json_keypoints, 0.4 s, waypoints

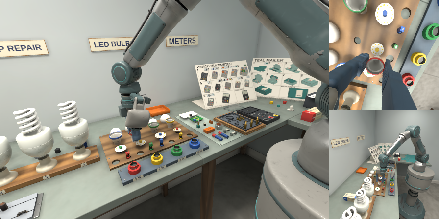R 490 355 64, 0 0 -100, -100 0 0, 38. Base. Camera -42 502 385, 82 -43 -37, -48 -87 -6
{"arm": {"points": [489.7, 354.6, 184.1, 518.6, 354.8, 64.1, 460.5, 354.5, 64.2]}, "base": [0.0, 0.0, 0.000]}

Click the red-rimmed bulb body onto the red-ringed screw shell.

{"arm": {"points": [407.4, 388.7, 195.5, 426.4, 389.4, 74.8, 380.4, 389.0, 76.3]}}
